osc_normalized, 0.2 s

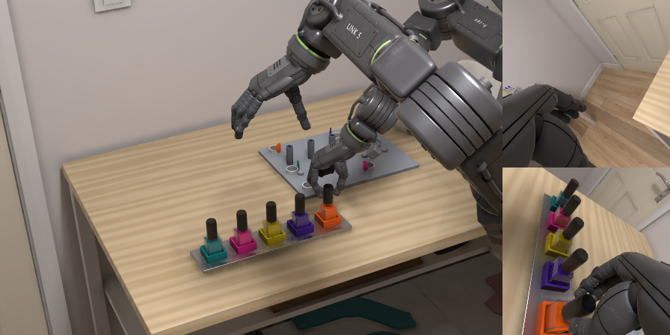R 450 -132 84, -1 -1 -100, 97 25 -1, 18, tips 11 23 104, 20 55 106, 4 52 105, -9 35 48, -18 35 43. L 433 217 412, 0 0 -100, -93 -38 0, 81, tips 13 10 103, 18 -89 104, 3 -90 105, -11 -90 102, -24 -88 86. Base. Camera 34 1256 993, 33 -80 -51, -93 -36 -4

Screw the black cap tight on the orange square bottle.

[-0.005, -0.006, -0.005, 0.009, 0.007, 0.524, 0.40, -0.002, -0.009, 0.000, 0.000, 0.014, 0.000, 0.001, 0.013, 0.000, 0.000, 0.000, 0.000, 0.000, 0.000, 0.000, -0.001, -0.003, 0.001, 0.000, 0.000, 0.000, -1.00, 0.000, 0.000, 0.000, 0.000, 0.000, 0.000, 0.000, 0.000, 0.000, 0.000, 0.000, 0.000, 0.000, 0.000, 0.000, 0.000, 0.000, 0.000]
